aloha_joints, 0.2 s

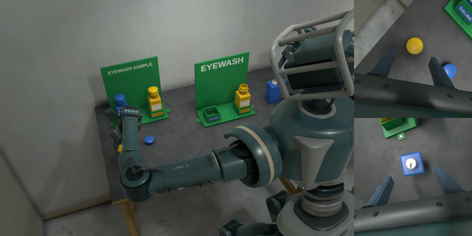R joints 84 76 -77 103 -72 80 -45, 446 -326 142, 13 41 -90, 95 -32 -1, 82. L joints 77 73 -79 98 -110 72 43, 521 440 83, 39 12 -91, 28 -96 -1, 68. Torso joints 321. Base. Camera -393 670 997, 66 -35 -66, -51 -86 -6
[1.351, 1.275, -1.375, 1.703, -1.924, 1.250, 0.751, 0.62, 1.462, 1.329, -1.336, 1.791, -1.252, 1.391, -0.786, 0.75, 0.321, 0.000, 0.000, 0.000]

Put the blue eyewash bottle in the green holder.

[1.351, 1.275, -1.375, 1.703, -1.924, 1.250, 0.751, 0.62, 1.395, 1.303, -1.365, 1.809, -1.297, 1.298, -0.774, 0.75, 0.321, 0.000, 0.000, 0.000]
